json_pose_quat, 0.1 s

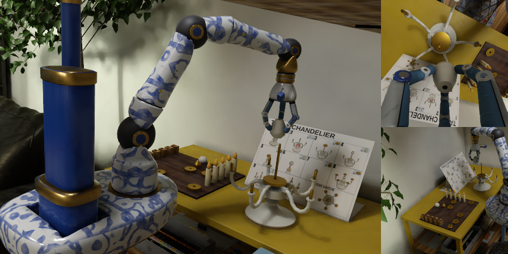R 464 -253 308, 0 0 -100, 15 99 0, 45, tips 0 -30 146, 27 15 146, -27 16 146. Base. Camera -631 -772 582, 75 62 -25, 65 -76 7
{"arm": {"position": [0.464, -0.253, 0.308], "rotation": [0.002, 0.075, 0.997, 0.000], "gripper": 0.045, "thumb": [0.000, -0.030, 0.146], "index": [0.027, 0.015, 0.146], "middle": [-0.027, 0.016, 0.146]}, "base": [0.000, 0.000, 0.000]}

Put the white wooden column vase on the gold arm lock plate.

{"arm": {"position": [0.458, -0.269, 0.316], "rotation": [0.001, 0.049, 0.999, 0.000], "gripper": 0.030, "thumb": [0.000, -0.017, 0.142], "index": [0.010, 0.006, 0.140], "middle": [-0.010, 0.006, 0.140]}}
